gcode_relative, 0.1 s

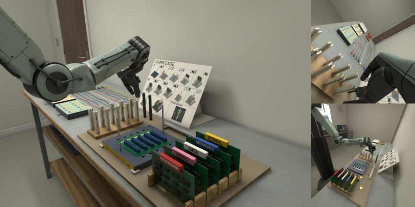R 664 335 167, 33 15 -93, -11 99 12, 10, tips 20 35 148, 21 76 150, 8 53 90, -14 48 80. Base. Camera 236 -585 447, 48 82 -32, 86 -51 -4

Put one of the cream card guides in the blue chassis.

G91 G1 X0.6 Y-0.4 Z-4.4 A0.0 B0.0 C0.0 S10.1
